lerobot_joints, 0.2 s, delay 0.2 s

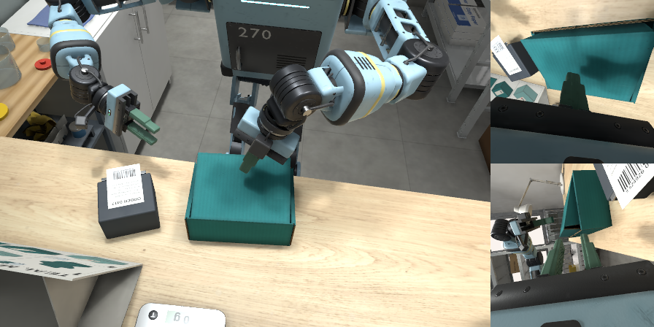R joints 76 76 -69 112 -24 29 -6, 495 -235 140, 42 88 -24, 8 -29 -95, 28. L joints 113 15 -80 74 97 -80 45, 575 -4 167, 4 -37 -93, 23 91 -35, 0. Torso joints 445. Base. Camera 1080 55 765, -65 -8 -76, -15 99 3
{"right_j1.pos": 76.5, "right_j2.pos": 76.0, "right_j3.pos": -68.7, "right_j4.pos": 111.7, "right_j5.pos": -23.7, "right_j6.pos": 29.1, "right_j7.pos": -6.2, "right_grip.pos": 25, "left_j1.pos": 112.7, "left_j2.pos": 15.5, "left_j3.pos": -79.9, "left_j4.pos": 73.6, "left_j5.pos": 96.7, "left_j6.pos": -80.4, "left_j7.pos": 45.0, "left_grip.pos": 0, "t1.pos": 444.5, "forward.pos": 0.0, "left.pos": 0.0, "turn_left.pos": 0.0}

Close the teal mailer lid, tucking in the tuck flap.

{"right_j1.pos": 76.4, "right_j2.pos": 80.4, "right_j3.pos": -69.7, "right_j4.pos": 107.0, "right_j5.pos": -20.1, "right_j6.pos": 32.5, "right_j7.pos": 5.2, "right_grip.pos": 25, "left_j1.pos": 110.3, "left_j2.pos": 17.2, "left_j3.pos": -81.7, "left_j4.pos": 81.0, "left_j5.pos": 93.6, "left_j6.pos": -78.6, "left_j7.pos": 52.9, "left_grip.pos": 0, "t1.pos": 444.5, "forward.pos": 0.0, "left.pos": -0.1, "turn_left.pos": 0.0}
